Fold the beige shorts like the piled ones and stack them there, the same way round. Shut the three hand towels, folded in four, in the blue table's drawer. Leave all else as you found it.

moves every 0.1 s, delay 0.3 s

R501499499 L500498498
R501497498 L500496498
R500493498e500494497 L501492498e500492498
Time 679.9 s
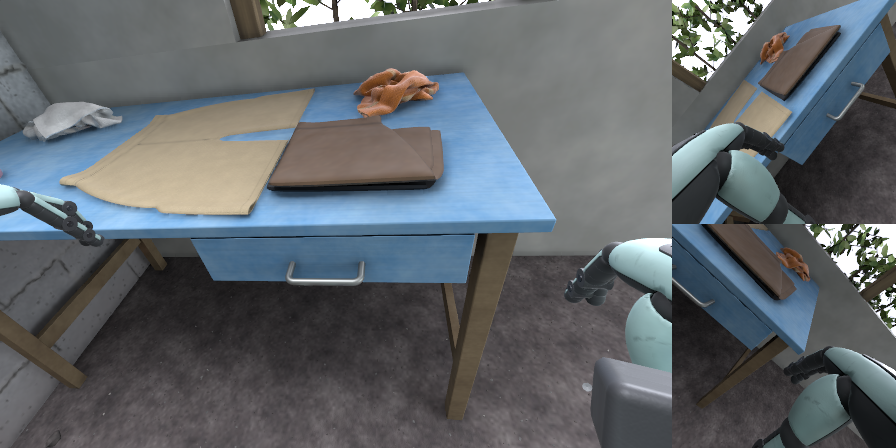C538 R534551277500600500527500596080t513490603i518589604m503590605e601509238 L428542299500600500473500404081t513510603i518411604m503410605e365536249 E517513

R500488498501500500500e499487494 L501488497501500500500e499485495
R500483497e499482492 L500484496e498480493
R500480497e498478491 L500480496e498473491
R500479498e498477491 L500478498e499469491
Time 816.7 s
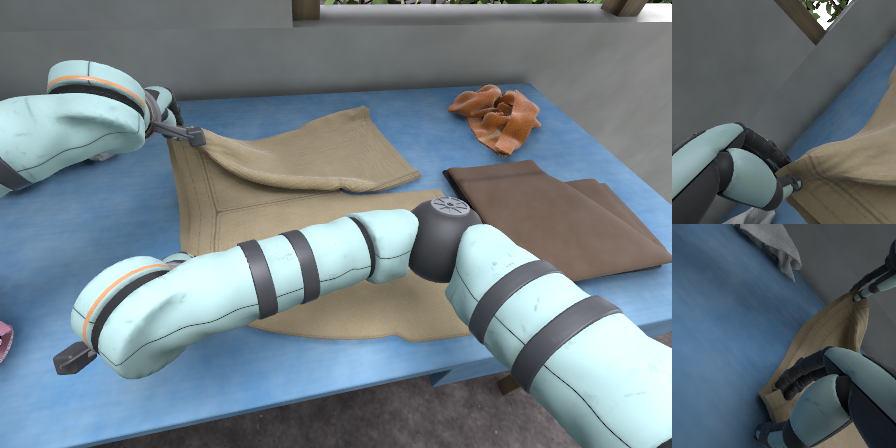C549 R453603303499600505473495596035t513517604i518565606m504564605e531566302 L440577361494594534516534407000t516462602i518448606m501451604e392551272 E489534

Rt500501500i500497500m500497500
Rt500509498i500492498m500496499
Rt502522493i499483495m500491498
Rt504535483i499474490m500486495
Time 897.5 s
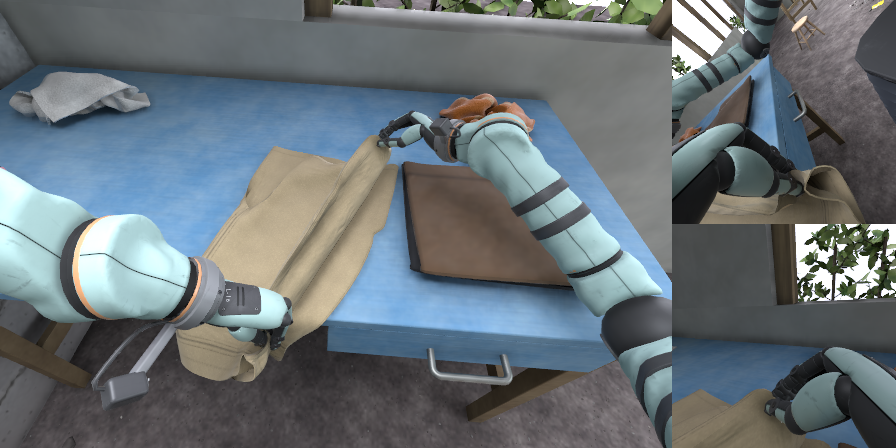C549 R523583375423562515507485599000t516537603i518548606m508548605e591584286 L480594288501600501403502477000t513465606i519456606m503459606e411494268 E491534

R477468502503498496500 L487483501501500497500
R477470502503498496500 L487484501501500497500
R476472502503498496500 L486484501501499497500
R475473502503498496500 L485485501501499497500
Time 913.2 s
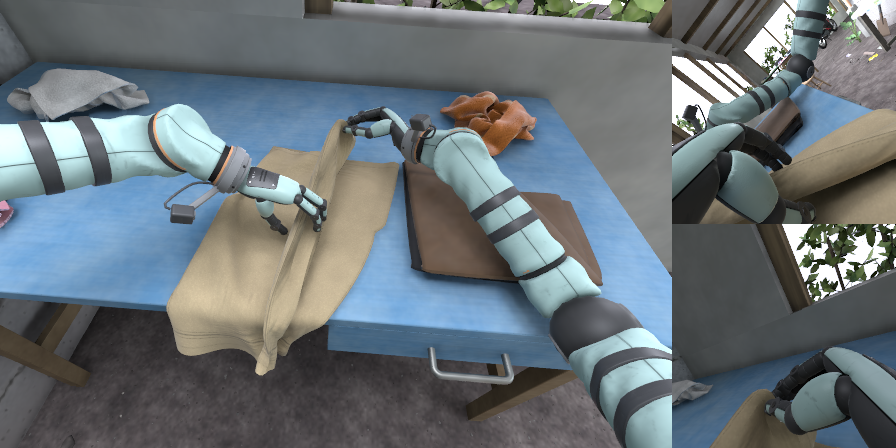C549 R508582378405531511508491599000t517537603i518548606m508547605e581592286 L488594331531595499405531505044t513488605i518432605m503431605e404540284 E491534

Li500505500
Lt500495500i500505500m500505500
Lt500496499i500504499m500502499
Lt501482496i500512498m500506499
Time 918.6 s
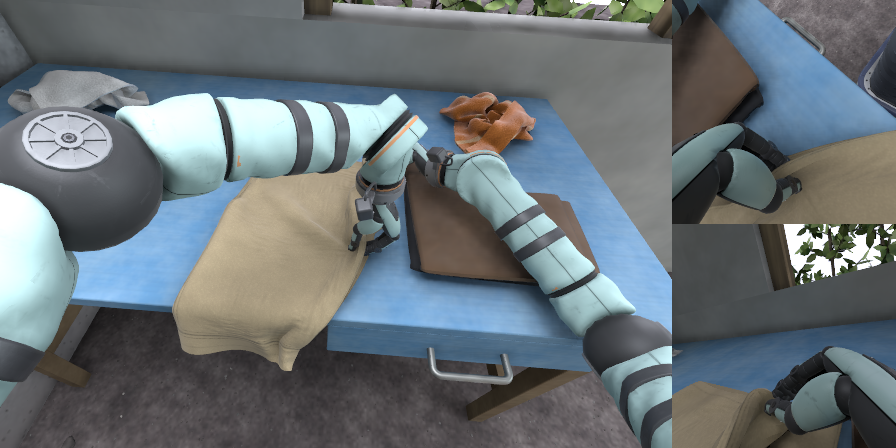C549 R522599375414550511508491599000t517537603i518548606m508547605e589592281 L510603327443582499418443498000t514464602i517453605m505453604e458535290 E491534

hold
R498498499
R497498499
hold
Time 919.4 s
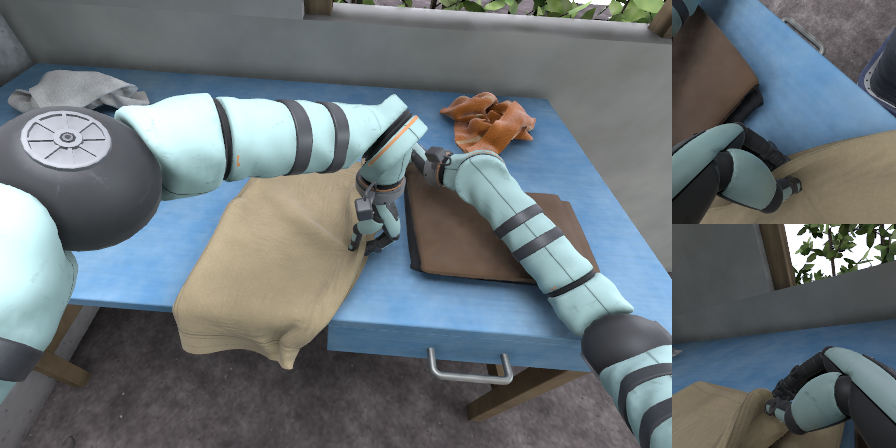C549 R522599376414549511508491599000t517537603i518548606m508547605e589592281 L510603327443582499418443498000t514464602i517453605m505453604e458535290 E491534

hold
hold
R500498499502498498500
R500498499504496495500
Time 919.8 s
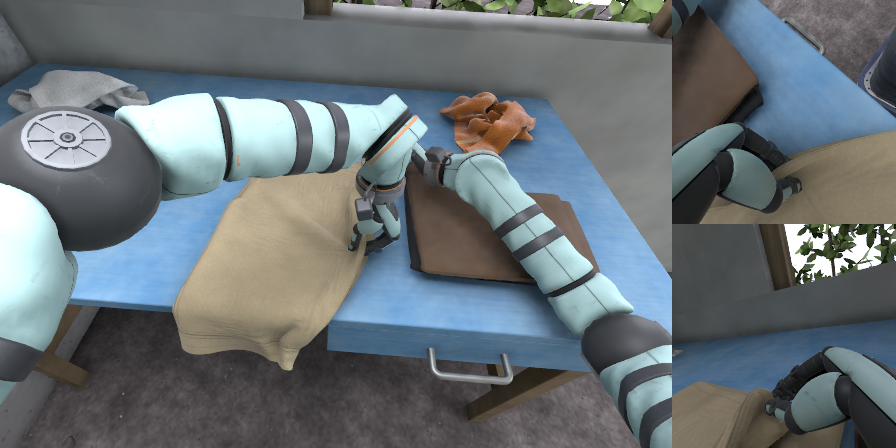C549 R522599376414549511508491599000t517537603i518548606m508547605e589592281 L510603327443582499418443498000t514464602i517453605m505453604e458535290 E491534

R501498499507494493500
R501498499508492492500
R501498499509491492500
R501498499509490491500
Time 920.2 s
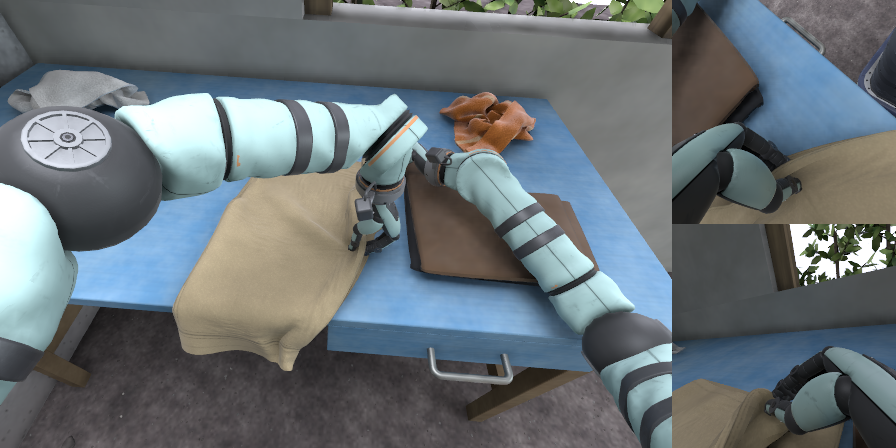C549 R522599376416553510503487599000t517537603i518548606m508547605e589591282 L510603327443582499418443498000t514464602i517453605m505453604e458535290 E491534

R502498500509491491500
R501498499509491491500
R501498499508490491500
R501498499508490491500
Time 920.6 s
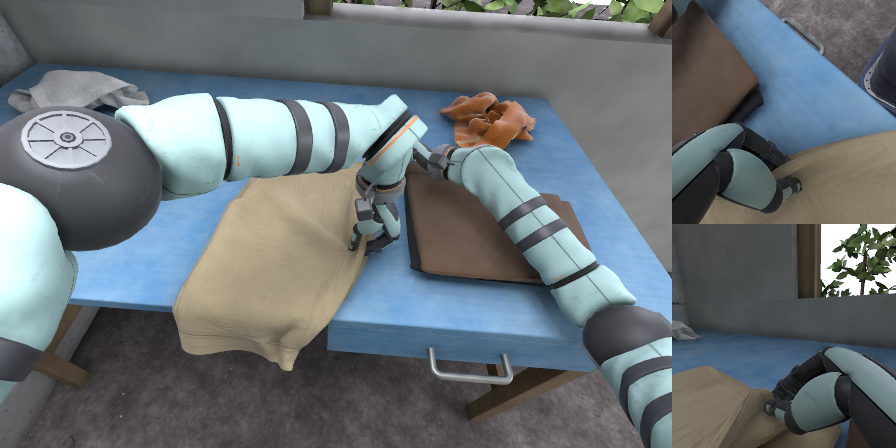C549 R523599376423563506487474596000t517537603i518548606m508547605e588590284 L510603327443582499418443498000t514464602i517453605m505453604e458535290 E491534

R501499499509491491500
R501499499509491491500
R501498499509491491500
R501498499509491491500
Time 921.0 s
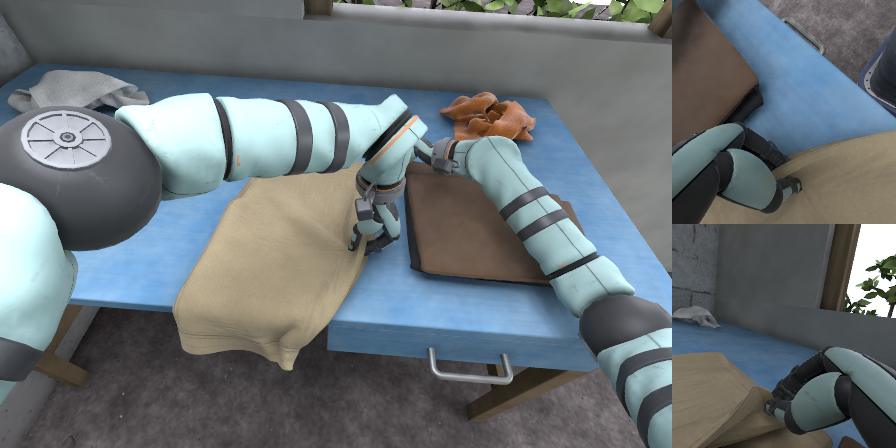C549 R524600376431572504469465588000t517537603i517548606m508547605e587588286 L510603327443582499418443498000t514464602i517453605m505453604e458535290 E491534

R501498499509491491500
R501499499509491491500
R501499499509491491500
R501498498508491491500
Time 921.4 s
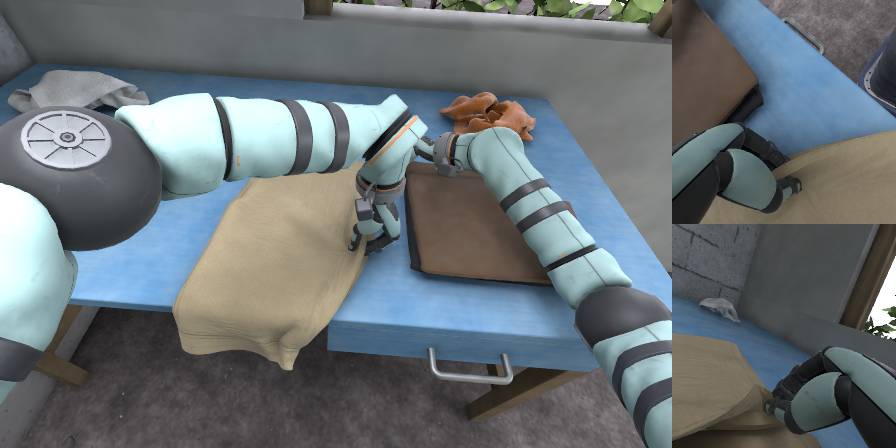C549 R525600376441581506452459578000t517537603i517548606m508547605e586586288 L510603327443582499418443498000t514464602i517453605m505453604e458535290 E491534

R501498498506493493500
R501498499504495496500
R500498499502498498500
hold
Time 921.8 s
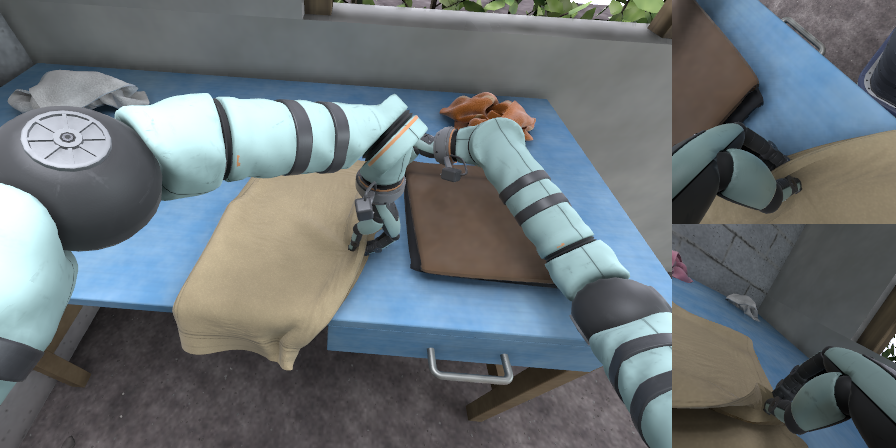C549 R526601376451587509437458565000t518537603i517548606m508547605e585584290 L510603327443582499418443498000t514464602i517453605m505453604e458535290 E491534

hold
hold
hold
R500499498
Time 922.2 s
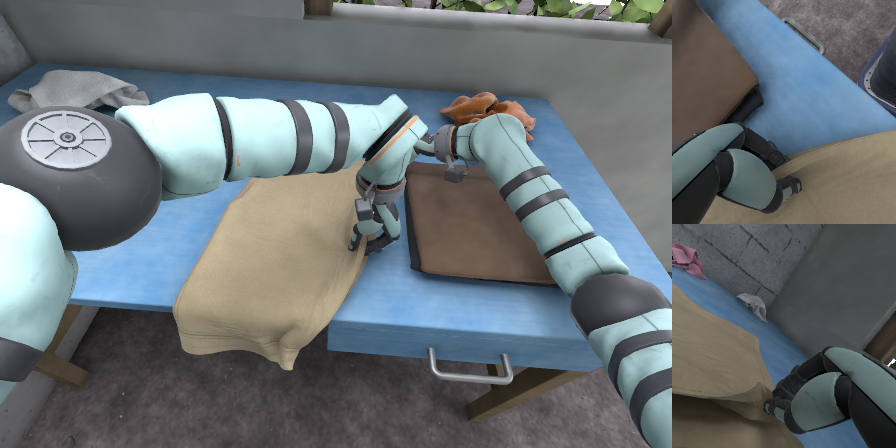C549 R527601376453588510434458562000t518537603i517548606m508547605e584584290 L510603327443582499418443498000t514464602i517453605m505453604e458535290 E491534

R501499497t500528483i499477488m497489494
R502500496t497508496i500492496m497498498
R503500496t495495501i500499499m497501500 Li499526486
R504498499t495486502i500507500m498508501 L500498499t503476486i499519491m499507496
R505496503t495479501i500514500m497515500 L500497499t500493497i500507497m499501499
R506491503t497482501m498514500 L500495498t499512502i500492500m499491501
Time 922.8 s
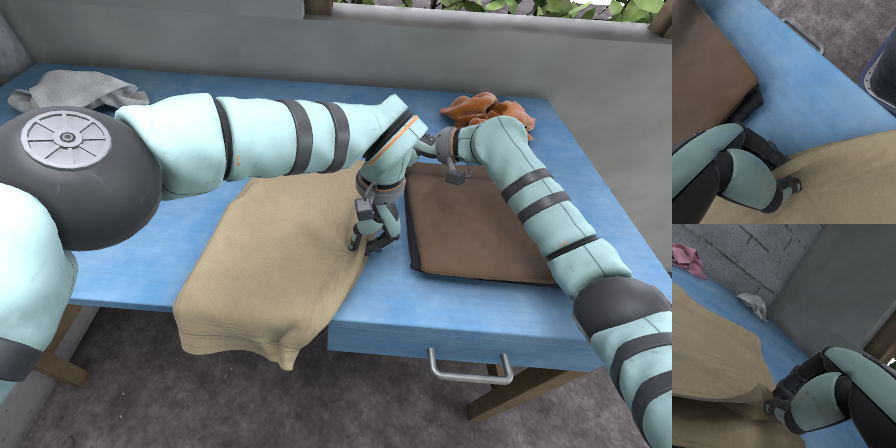C549 R528601375453588510434458562000t517536603i518549605m505548605e586584289 L510603327443582499418443498000t514464602i517453605m505453604e458535290 E491534

R507485501t499491500i500507500m499507500 L501494498t498508502i500496500m500497501
R509479499t500498500 L503495498t498515502i500490501m500491501
R511473497t501501500i500499500 L505495498t499511501i500492501m500493501
R511469491 L509494497t500508500m500494500
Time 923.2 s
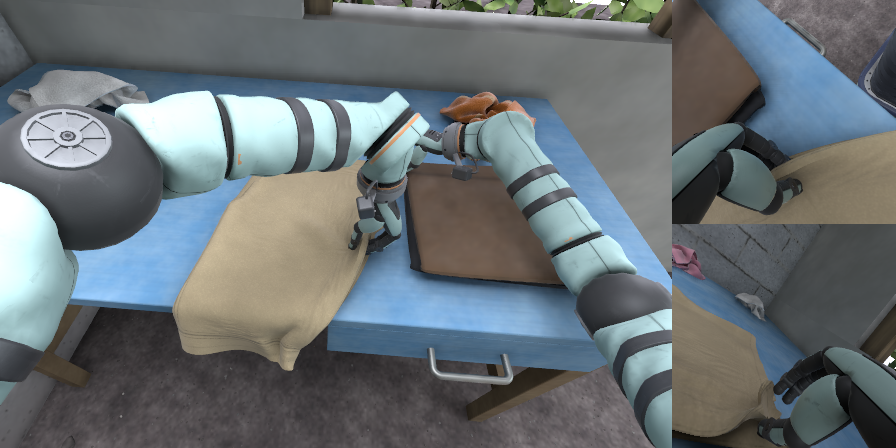C549 R530599376453588510434458562030t512518604i518561605m503561605e586583290 L511602327443582499418443498005t514467603i518451604m504449604e458534289 E491534

R511468486 L513492496t500503500
R511469483t500501500 L513487495
R509471481 L510482493
R506478483 L503476490
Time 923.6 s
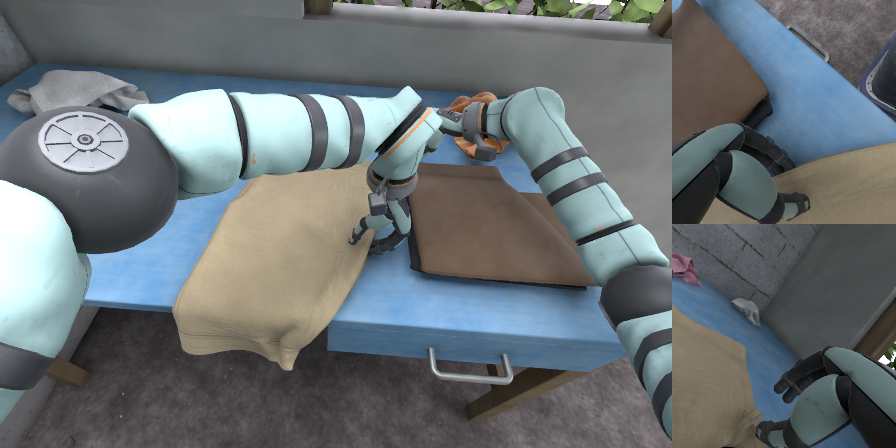C549 R536586373454588510434458562030t513518604i518561605m503561605e593578289 L515599327443582499418443498026t512480604i518442605m504442605e463534288 E491534

R503485486500499500500 L498474489
R500491492 L496483493
R499496497 L498494496
hold
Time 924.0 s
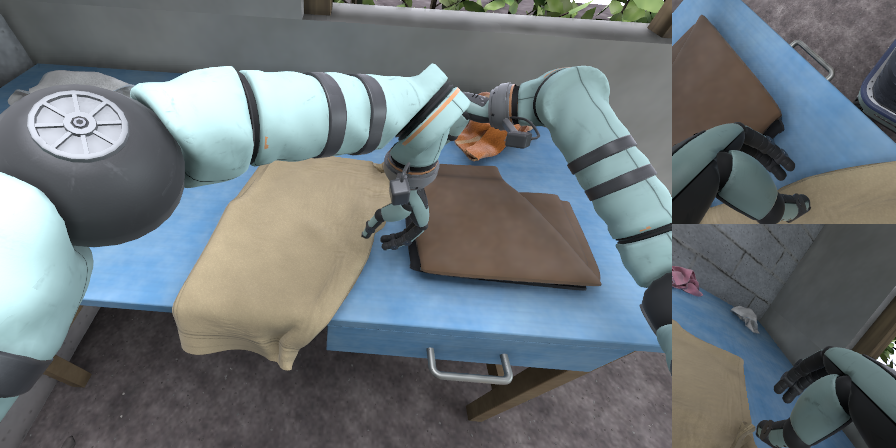C549 R539578367454588510434458562029t513518604i518561605m503561605e598575286 L517591324443582499418443498026t512480604i518441605m504442605e463530287 E491534

hold
hold
Le500509502
Le498516504
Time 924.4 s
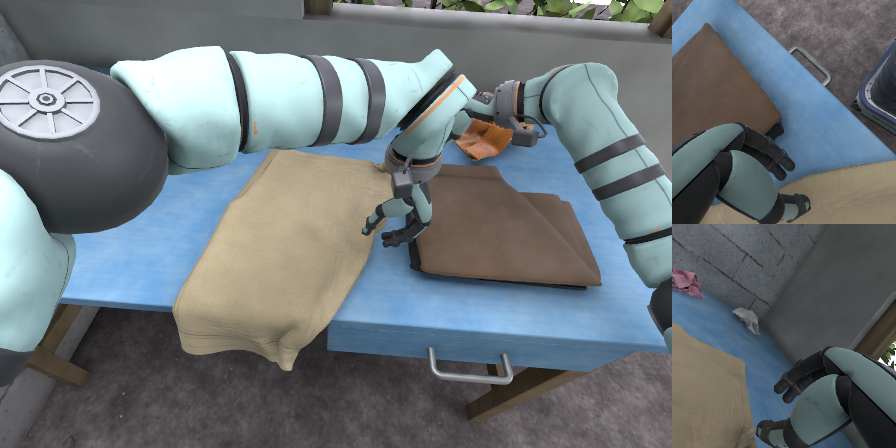C549 R539577366454588510433458562029t513518604i518561605m503561605e600574285 L517589323443582499418443498026t512480604i518441605m504442605e462527287 E491534

Le498519504
Le499518503
hold
hold
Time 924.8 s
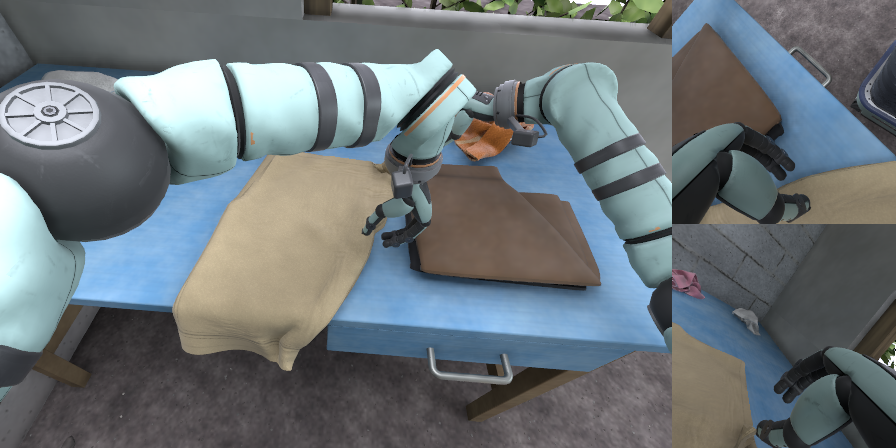C549 R539577366454588510433458561029t513518604i518561605m503561605e600574286 L517589323443582499418443498026t512480604i518441605m504442605e461532288 E491534

L499498499
B498503498
B491509494
B483518488
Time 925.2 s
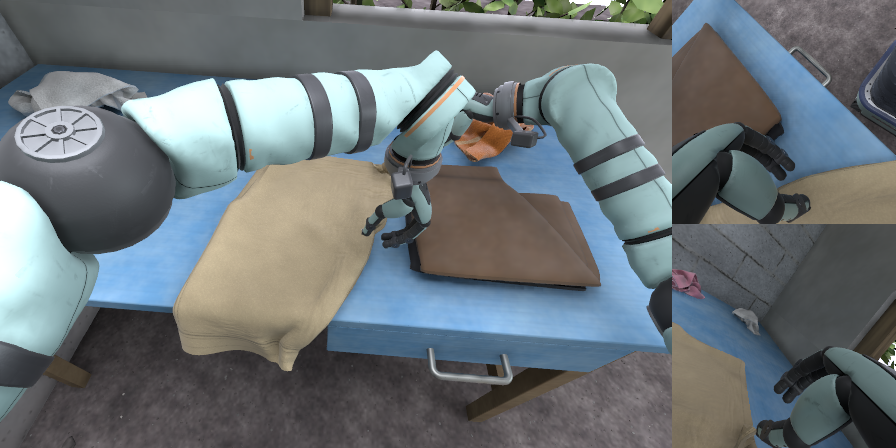C549 R539577366454588510433458561029t513518604i518561605m503561605e600574286 L517589323443582499418443498026t512480604i518441605m504442605e460534289 E491534

B475528483
B469536478
B464541475
B461544472
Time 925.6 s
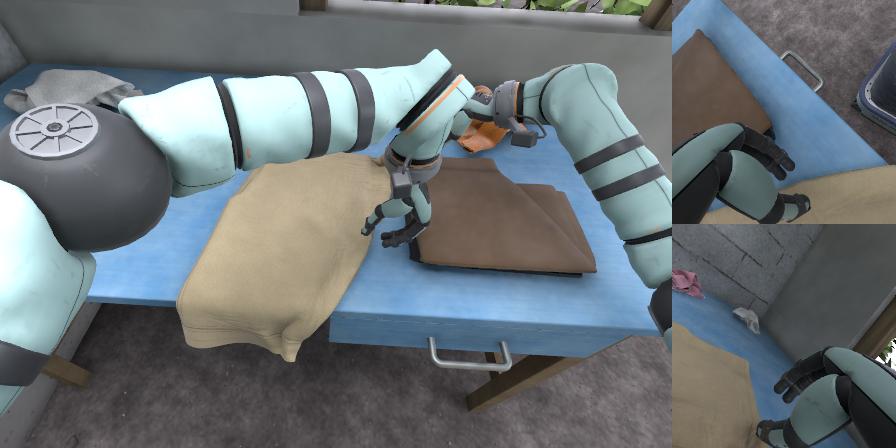C549 R538577365453588510434458562029t513518604i518561605m503561605e599574286 L517589322443582499418443498026t512480604i518441605m504442605e459533289 E491534

B459547471
B459547471
B462544473
B466539476
